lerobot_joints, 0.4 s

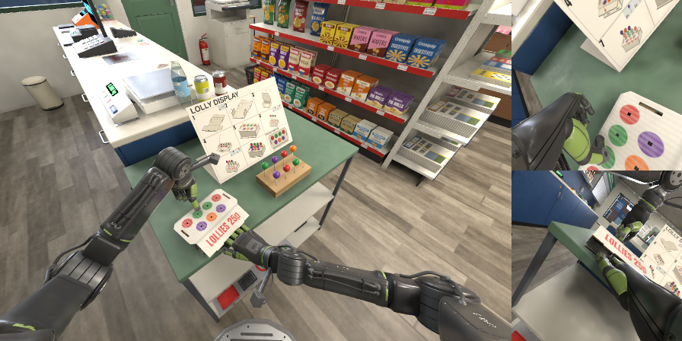R joints 31 29 -81 106 -2 -32 44, 356 63 731, 22 29 -93, 55 75 37, 30, tips 55 104 75, 27 143 97, 4 154 101, -18 145 97, -40 123 85. L joints 34 28 -32 99 28 -105 58, 475 206 825, -32 -17 -93, -83 -43 36, 26, tips 17 -19 105, 16 -77 107, 6 -44 74, -10 -41 66, -22 -39 59. Torso joints 411. Base. Camera 94 -1 1382, 70 2 -71, 2 -100 0
{"right_j1.pos": 31.1, "right_j2.pos": 29.3, "right_j3.pos": -81.4, "right_j4.pos": 105.6, "right_j5.pos": -1.7, "right_j6.pos": -32.2, "right_j7.pos": 44.5, "right_grip.pos": 31, "right_thumb_x.pos": 55.5, "right_thumb_y.pos": 103.5, "right_thumb_z.pos": 74.6, "right_index_x.pos": 26.7, "right_index_y.pos": 143.4, "right_index_z.pos": 96.6, "right_middle_x.pos": 4.3, "right_middle_y.pos": 153.8, "right_middle_z.pos": 101.2, "right_ring_x.pos": -17.6, "right_ring_y.pos": 145.0, "right_ring_z.pos": 97.1, "right_little_x.pos": -39.6, "right_little_y.pos": 122.6, "right_little_z.pos": 84.8, "left_j1.pos": 34.2, "left_j2.pos": 27.5, "left_j3.pos": -31.6, "left_j4.pos": 98.6, "left_j5.pos": 28.0, "left_j6.pos": -105.0, "left_j7.pos": 58.1, "left_grip.pos": 27, "left_thumb_x.pos": 16.8, "left_thumb_y.pos": -19.2, "left_thumb_z.pos": 105.5, "left_index_x.pos": 16.0, "left_index_y.pos": -77.2, "left_index_z.pos": 107.3, "left_middle_x.pos": 6.2, "left_middle_y.pos": -43.5, "left_middle_z.pos": 74.4, "left_ring_x.pos": -9.9, "left_ring_y.pos": -40.5, "left_ring_z.pos": 66.1, "left_little_x.pos": -21.8, "left_little_y.pos": -39.3, "left_little_z.pos": 59.1, "t1.pos": 411.2, "forward.pos": 0.0, "left.pos": 0.0, "turn_left.pos": 0.0}

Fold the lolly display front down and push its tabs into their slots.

{"right_j1.pos": 34.8, "right_j2.pos": 27.9, "right_j3.pos": -84.9, "right_j4.pos": 104.7, "right_j5.pos": 5.5, "right_j6.pos": -38.0, "right_j7.pos": 42.8, "right_grip.pos": 15, "right_thumb_x.pos": 56.3, "right_thumb_y.pos": 103.9, "right_thumb_z.pos": 74.7, "right_index_x.pos": 26.4, "right_index_y.pos": 131.7, "right_index_z.pos": 107.6, "right_middle_x.pos": 7.4, "right_middle_y.pos": 126.8, "right_middle_z.pos": 123.2, "right_ring_x.pos": -17.5, "right_ring_y.pos": 138.9, "right_ring_z.pos": 103.9, "right_little_x.pos": -40.4, "right_little_y.pos": 122.9, "right_little_z.pos": 85.1, "left_j1.pos": 33.4, "left_j2.pos": 27.6, "left_j3.pos": -32.3, "left_j4.pos": 97.8, "left_j5.pos": 27.1, "left_j6.pos": -103.7, "left_j7.pos": 58.0, "left_grip.pos": 27, "left_thumb_x.pos": 15.3, "left_thumb_y.pos": -18.1, "left_thumb_z.pos": 105.1, "left_index_x.pos": 15.8, "left_index_y.pos": -77.2, "left_index_z.pos": 107.2, "left_middle_x.pos": 6.2, "left_middle_y.pos": -43.5, "left_middle_z.pos": 74.5, "left_ring_x.pos": -10.0, "left_ring_y.pos": -41.1, "left_ring_z.pos": 65.5, "left_little_x.pos": -21.6, "left_little_y.pos": -39.5, "left_little_z.pos": 59.3, "t1.pos": 410.2, "forward.pos": 0.0, "left.pos": 0.0, "turn_left.pos": 0.0}
